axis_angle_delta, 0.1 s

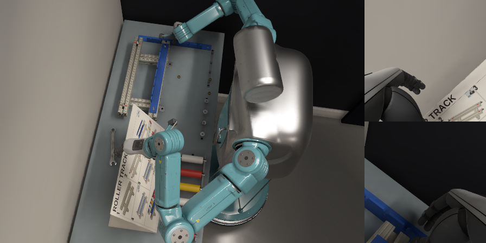R 392 -476 831, 14 0 -99, 1 -100 0, 23, tips 16 28 125, 21 66 126, 5 66 126. L 419 236 1142, 0 0 -100, -100 0 0, 96, tips 15 12 123, 21 -106 124, 4 -106 125. Base. Camera 262 657 2365, 2 -42 -91, -99 -14 4

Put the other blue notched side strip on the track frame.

right position: 0.2 -0.1 -1.5; gripper: 2.4; thumb: 0.0 0.0 0.0; index: 0.0 0.0 0.0; middle: 0.0 0.0 0.0
left position: 0.0 0.0 0.0
base: 0.0 0.0 0.0
